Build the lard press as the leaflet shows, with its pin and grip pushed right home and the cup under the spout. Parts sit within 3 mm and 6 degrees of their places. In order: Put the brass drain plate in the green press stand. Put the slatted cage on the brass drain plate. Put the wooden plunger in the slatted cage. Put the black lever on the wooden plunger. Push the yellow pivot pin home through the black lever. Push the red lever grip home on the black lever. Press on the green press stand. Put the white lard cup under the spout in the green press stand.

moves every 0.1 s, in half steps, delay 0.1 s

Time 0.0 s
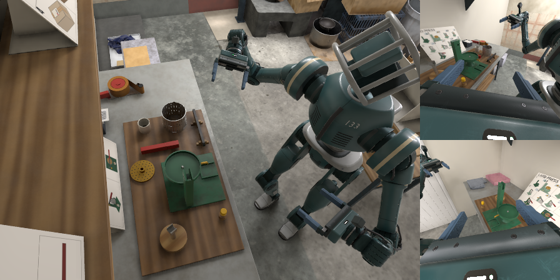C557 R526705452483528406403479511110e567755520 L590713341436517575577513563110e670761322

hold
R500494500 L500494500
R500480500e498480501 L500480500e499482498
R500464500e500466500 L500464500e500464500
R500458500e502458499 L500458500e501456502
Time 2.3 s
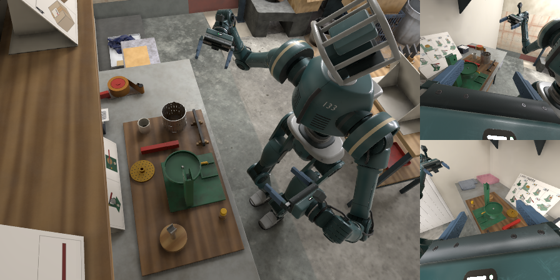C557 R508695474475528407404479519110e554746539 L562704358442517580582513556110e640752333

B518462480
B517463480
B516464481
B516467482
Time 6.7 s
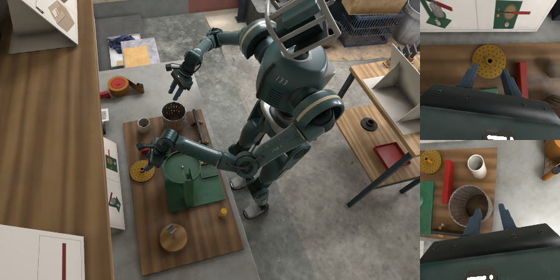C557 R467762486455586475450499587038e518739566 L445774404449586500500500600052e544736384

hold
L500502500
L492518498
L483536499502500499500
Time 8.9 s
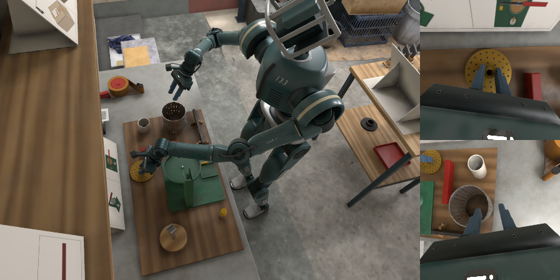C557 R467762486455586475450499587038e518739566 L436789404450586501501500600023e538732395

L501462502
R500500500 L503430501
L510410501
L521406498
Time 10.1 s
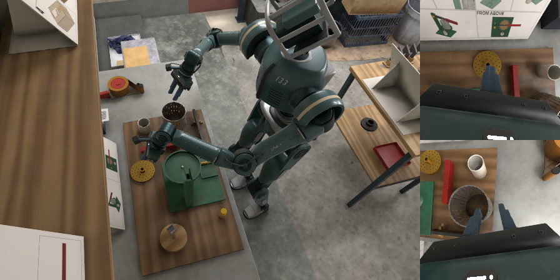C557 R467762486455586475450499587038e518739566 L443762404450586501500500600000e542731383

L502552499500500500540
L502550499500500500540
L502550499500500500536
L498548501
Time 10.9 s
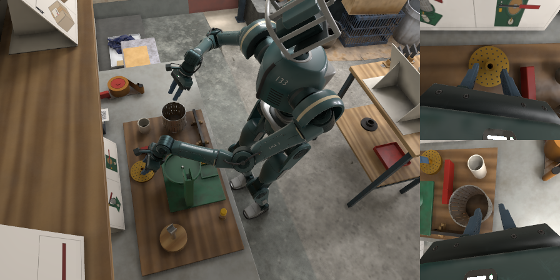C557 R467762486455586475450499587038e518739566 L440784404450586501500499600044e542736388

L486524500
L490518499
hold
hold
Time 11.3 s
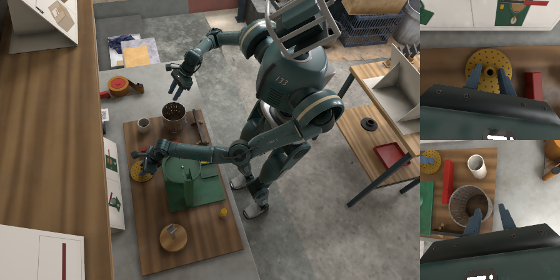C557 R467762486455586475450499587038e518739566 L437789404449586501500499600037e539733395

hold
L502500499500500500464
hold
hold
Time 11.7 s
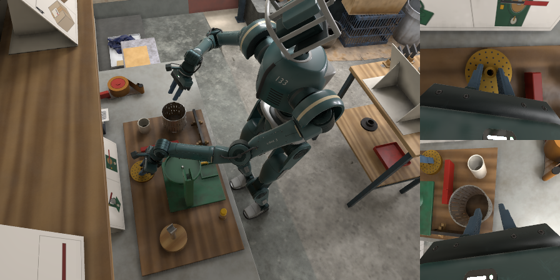C557 R467762486455586475450499587038e518739566 L437789404449586501500499600027e539733394

hold
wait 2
L499482498
L499462498
L500428500
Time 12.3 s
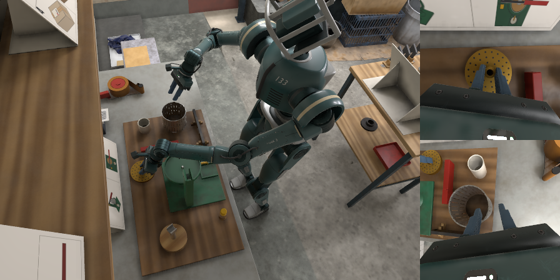C557 R467762486455586475450499587038e518739566 L437789403450586501500499600022e539733394

L507406500
L519396497
L532398493e514496457
L552410492
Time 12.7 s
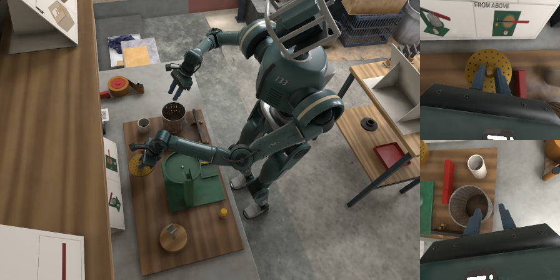C557 R467762486455586475450499587038e518739566 L439771403449586501500499600022e540731386

L572428493
L591452492
L602474490
L606492489
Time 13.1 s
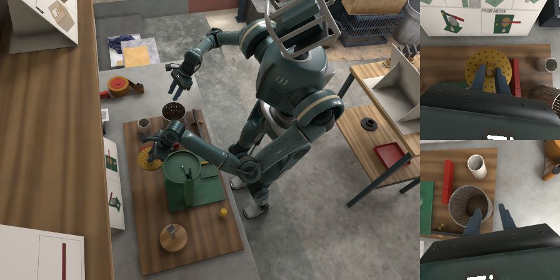C557 R467762486455586475450499587038e518739566 L454756401449586501500499600022e548734375

L605504488
L592512489
L575514491
L550512493
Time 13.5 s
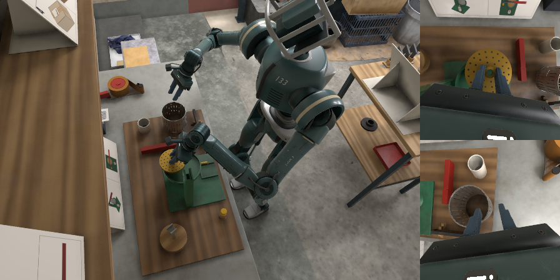C557 R467762486455586475450499587038e518739566 L475757399449586501500499600022e562741364

L531506496
L513502498
hold
hold
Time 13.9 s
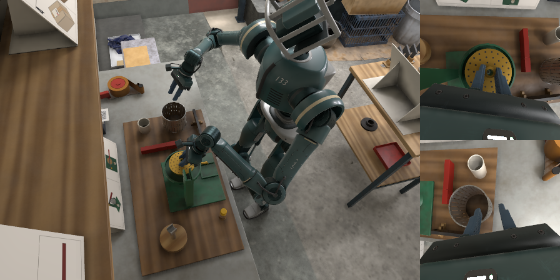C557 R467762486455586475450499587038e518739566 L483759398449586501501499600022e568743361

hold
R496518491 L501510502
R491538482501500502500 L501524502e510516508
R484546484 L501530502
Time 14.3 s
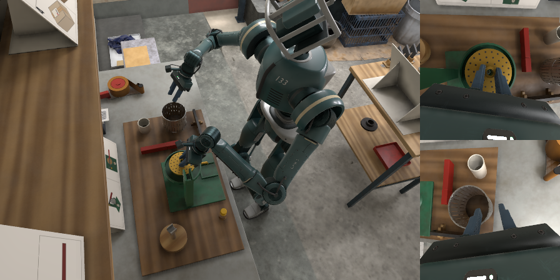C557 R466765485455586475450499587038e518740566 L483760398449586501501499600022e568743361

R481542489501500502490 L501526502
R482538491 L501520502
R483534489 L500516500
R487524492 L502510499
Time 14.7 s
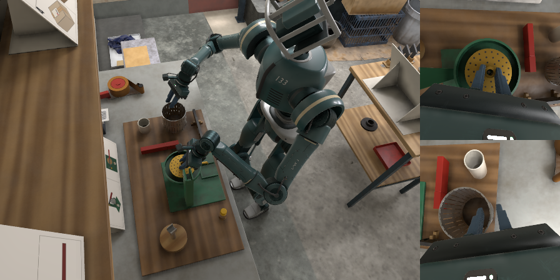C557 R462774482454586476450498587028e518745562 L482766398449586501501499600022e571747362

R492516496 L502508499
R496508498
hold
hold
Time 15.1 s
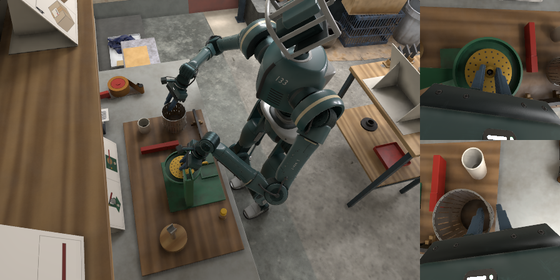C557 R461777481454585476450498587028e518745561 L482767398449586501501499600022e571747362

R500498500500502500472
hold
hold
hold
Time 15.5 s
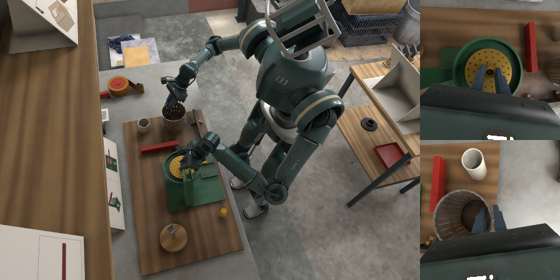C557 R461776481454585476451498587012e518746560 L482767398449586501501499600022e571747362

hold
hold
R501502502500498500500
hold
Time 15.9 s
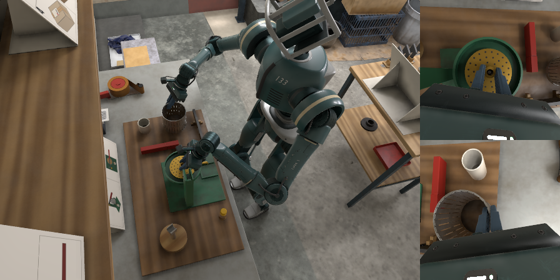C557 R460776481454585476451498587005e518746560 L482767398449586501501499600022e571747362

hold
R502486499 L500502500500500500523
R501468494500496500500
R501450473498490501500 L500502500
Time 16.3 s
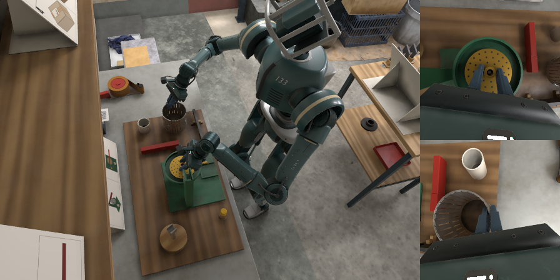C557 R461775481454586476450498586005e518745560 L482768398449586501501499600033e571747362

R504444452497484499500 L502498499
R507440431497482499500 L509486499
R506436419497484499500 L516472499
R506436412497486499500 L524456501
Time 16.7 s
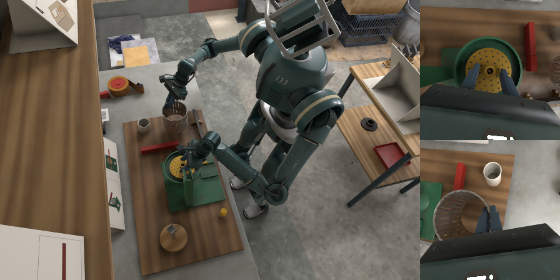C557 R461763470457586471441498580005e511745553 L484766398449586501501499600045e572747362

R504438413496486498500 L532448498501504502511
R504442413496488498500 L550444488499514503500
R505444410497490499500 L569450473499524503500
R509448405497492499500e459468414 L576472452501528502500
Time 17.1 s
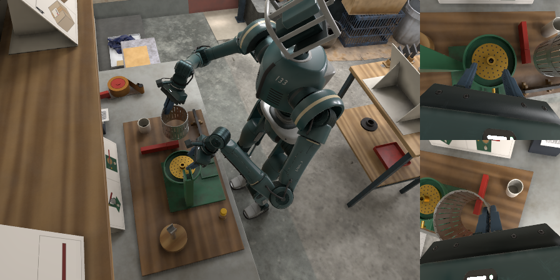C557 R462751451461586466433499575005e501743535 L492755396448585504507500600056e574744357

R509454402497494499500e464462413 L575494433501528502500
R513464400497494499500e469458417 L560510417501528504500
R517474400e477458419 L540514406501528504500
R523484401 L514514399501528502500
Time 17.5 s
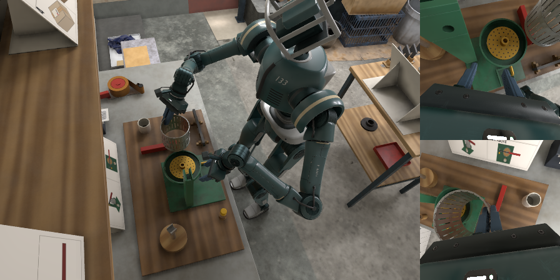C557 R465742427462585465430499572005e492733512 L507755379448584516530500595056e601736344

R527496403497498499500 L492510397501526502500
R528506412 L471506399502524503500
R525510430 L459500402501522504500
R521510452 L451496405499520503500
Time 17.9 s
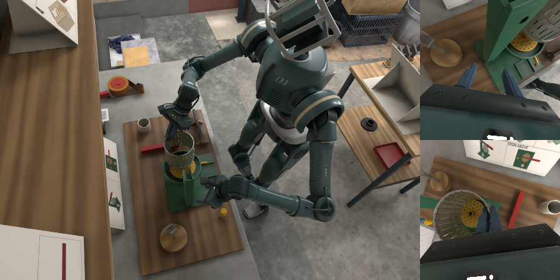C557 R470743409462585464430498571005e493730496 L502756357450583527547499588056e602732342

R514508471 L448494407498518501500
R507502488498500497500 L444494410498516501500
L443492411499516503500
L448492419501514502500
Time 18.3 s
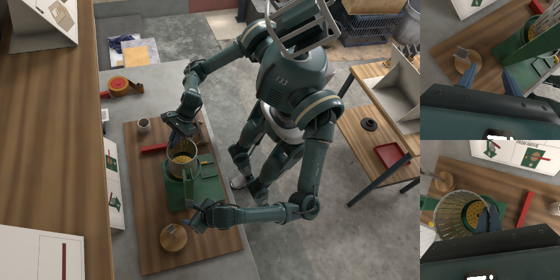C557 R472744405462585464430499571005e494730493 L492755340453582532556500583056e590730342

L459494431500510500500
L473496453497506499500
L484498472497504499500
R502498499
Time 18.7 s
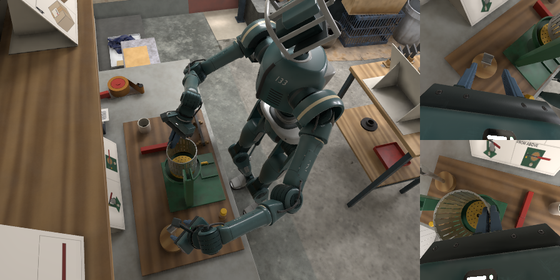C557 R472744405462585464430499571005e494730493 L484753327455581536562500578056e574722345

L498500497
L502500499498500501500
hold
L500500500
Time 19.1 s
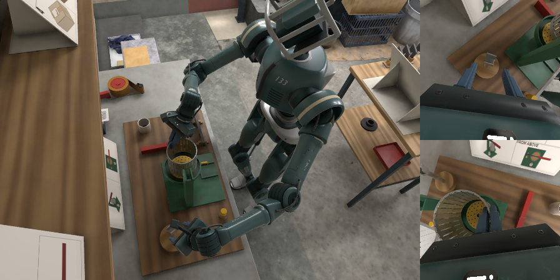C557 R472744405462585464430499571005e494730493 L484753326455581536563500578056e572721346

hold
hold
R498508501502500499500 L487514506500512500500
R497520502503500501500 L474530512500522500500
R498526501 L472540519500518500500
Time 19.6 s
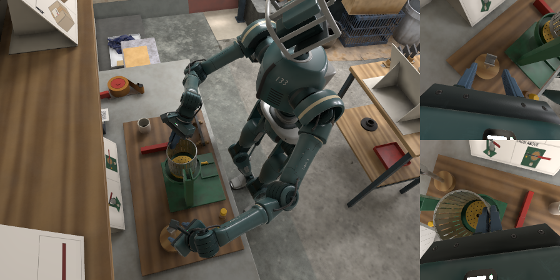C557 R472745405462586465430498571005e494730493 L482755327457581539567500574056e570720346

R499524503 L479540519499506498485
R503518501499500498500 L485536517
R503514501 L486530514
R500514500 L489524512
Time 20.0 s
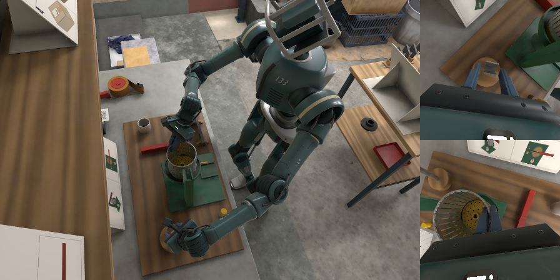C557 R472751406462586465430498571005e495733494 L477764331459582541571500571041e561719352

R500512500 L491516508498500501460
R502510499 L496508505
R503506501 L498502501
hold
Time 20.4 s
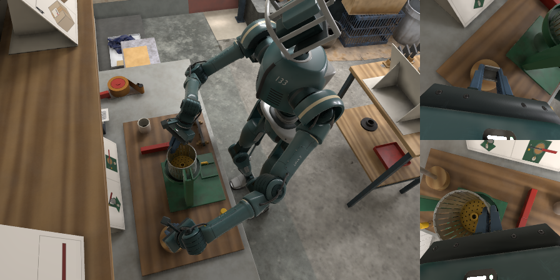C557 R472754405462586465430498571005e496734495 L476766332459582540571501571026e560720353

L500500500500500500500
R500498500
hold
R500500500500500500523 L500496500
L499480498500498500500
R500500500 L498460501500494500500
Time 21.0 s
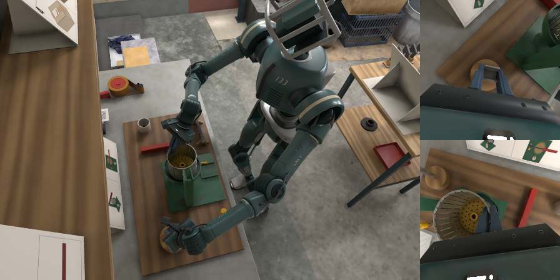C557 R472754405462586465430498571005e496734495 L476766332459582540571501571026e560720353

L496438512500484500500
L498426526501474502500e547524476
R505492504 L494420542501470502500
R509478511 L487418557501470502500
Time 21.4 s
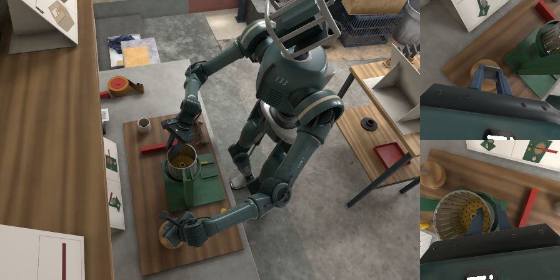C557 R472754405462586465430498571028e496734495 L475755335455582535562500578026e566722349

R516462516 L475416567501472502500
R519452521500498500514e482470512 L467416570501474502500
R526454531500488500500e478470529 L465418569501476502500
R532462544500474500500 L465418569500476500500
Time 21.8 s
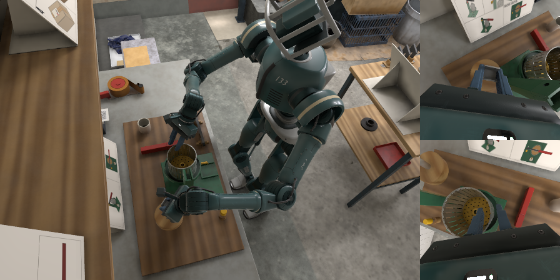C557 R475747408462586465429498571031e494731496 L471739347448582525545500590026e568722348

R536488560500462500500 L468420572500474500500
R533522574500456500500 L472422574501474502500
R532548580500454500500 L483430579501472502500e463482524
R532562577500456500500 L496436584501470502500
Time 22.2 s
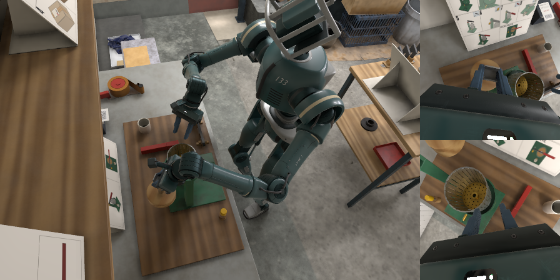C557 R481745420472586457414498551042e491732511 L464722363445582516527500596026e560716352

R533564574500456500500 L513450588501466502500
R533564574500456500500 L532466587500462500500
R537564577499454498500 L548488586500460500500
R538562575499454498500 L560502580501464502500e497494502
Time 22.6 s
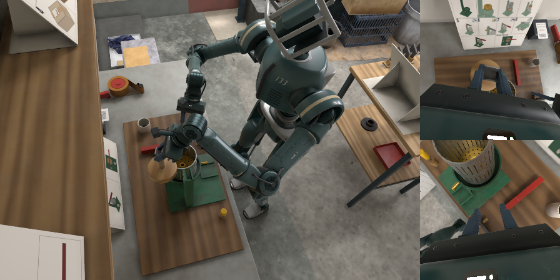C557 R489760439490586450401498517042e498738540 L468712383442582499499500600026e553714357

R540560574500454500500 L559514564502470499500e507482488
R543556572500452500500 L550516543502478499500e507478488
R535548563499460498500 L536514529502484499500e503482493
R522538548499474498500 L525508519500490500500e504486492
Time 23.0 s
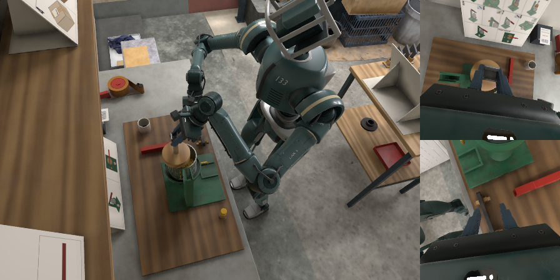C557 R497771453505586450401498486042e505736554 L478714395443581489480500598026e554711356

R512526528500488500500 L514504510500494500500e501488497
R505510511 L507500503
hold
hold
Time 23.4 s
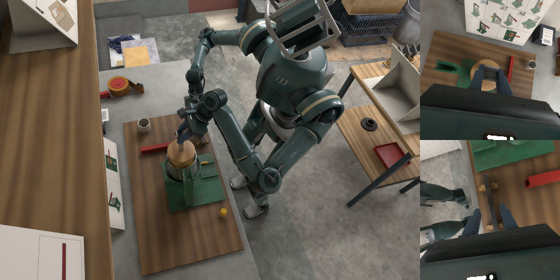C557 R500777460512586450403499475042e509734561 L482716398444582486475499597026e554709355

R499502498 L500500500
R498518494 L500508500499500498500
R499536488 L501518502e506496494
R503544483 L501524502e509498492
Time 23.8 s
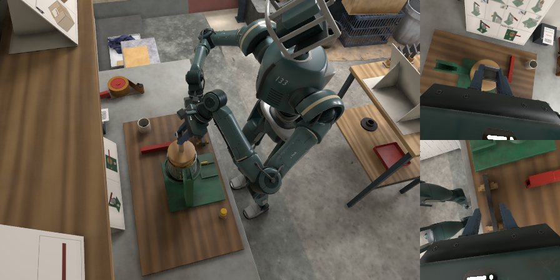C557 R500781458512586451403499475042e509736559 L482718398445582486475500597026e555709354

R507542478500500500485 L500526500e511500491
R506538477 L501538502e512510492
R504532481 L502550499
R504526488 L503560501
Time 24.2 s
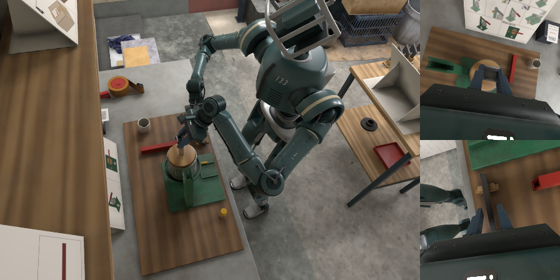C557 R501788454512586451403499474027e509740556 L482725398444582486475500597026e556710353

R503518491500500500473 L501562502
L501554502
L502544499
L502530499
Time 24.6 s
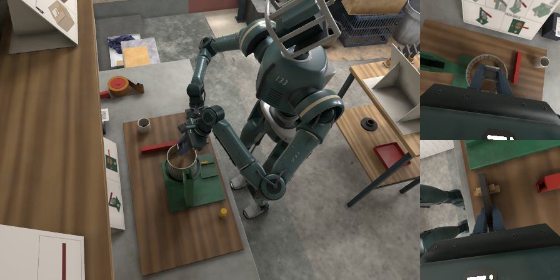C557 R501791453512586451403499474012e510743554 L482737398444582486475500597026e559717352

R500500500 L501520502
L501510502
L501508502
hold
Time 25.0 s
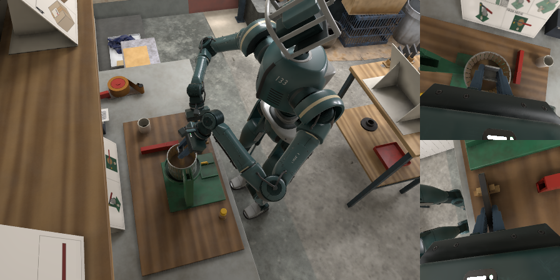C557 R501791453512586451403499474012e510743554 L482742398444582486475500597026e561720352

L500500500
hold
hold
L500502500500500500522
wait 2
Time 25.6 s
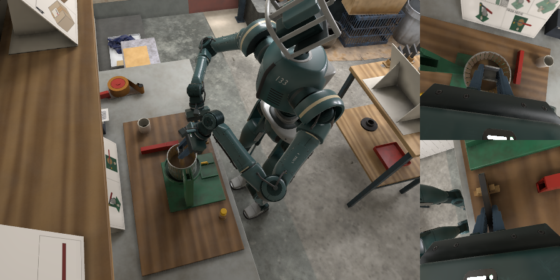C557 R501791453512586451403499474012e510743554 L482742398444582486475500597032e561720352

hold
hold
hold
R500490500
R500474500
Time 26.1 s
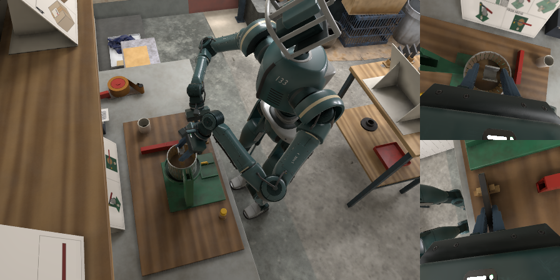C557 R501791453512586451403499474012e510743554 L482742398444582486475500597048e561720352

R498454494 L506492501
R499440484 L514480503
R500428471 L522466504
R497416456 L529456507
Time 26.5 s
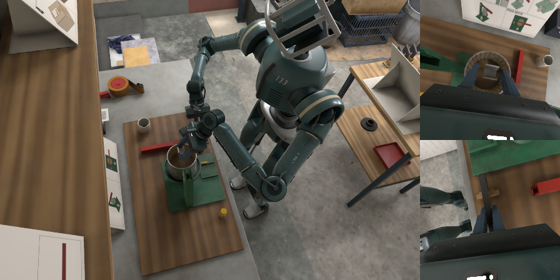C557 R501783451512586451403499475012e507741553 L483741398444582486475500597048e561719352

R495410446 L536462500499506503503
R493408440 L543476486498520508500
R492412438 L552498466499530513500
R489412437 L560516446498534516500
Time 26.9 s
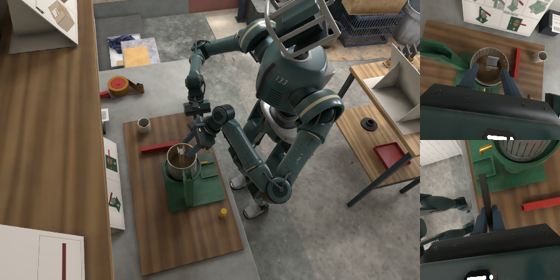C557 R500763439512586451403499475012e497737536 L492733397440579491484500599051e571717345

R488414436 L566528437500532514500
R484414433 L568534436499530513500
R482420433 L566538437501528512500
R476422432 L564542438501526512500
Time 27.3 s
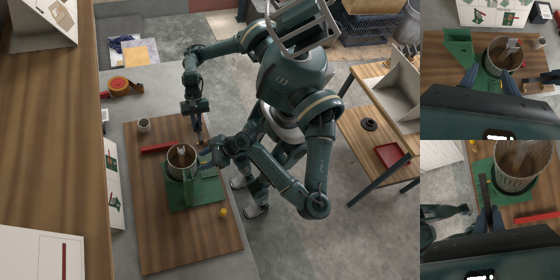C557 R497745425512586451403499475012e490729518 L505739384431573505507500600051e606715335

R473428427 L564544438501526512500
R467434421 L565546440503528512500
R468448427 L558542442505524511500
R471466438 L548538449502520511500
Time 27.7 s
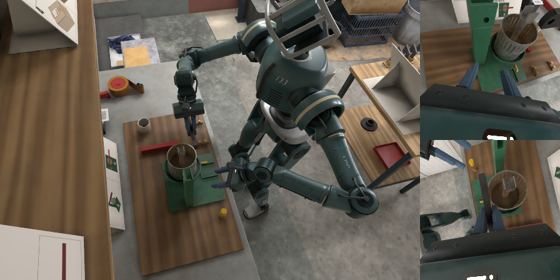C557 R492733411511586451403499475012e488721504 L517748373429567518524500597051e627704337

R473480446 L540534459501518509500
R476486453 L536534464502516506500
R482492466 L535538462502514506500
R488498474 L532540462502516506500
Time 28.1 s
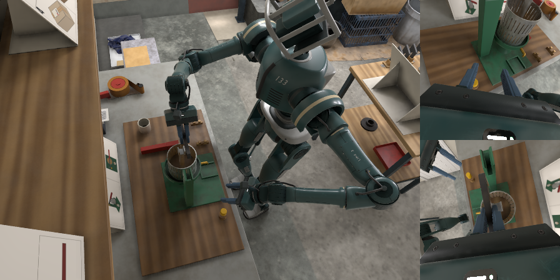C557 R486727398511587451403498475012e489714492 L527756363427562529537499593051e637695340

R489498481 L531542460502516506500
R493496490500500500500 L529548457502516506500
R499498498 L525550455502514506500
L517538464502510506500
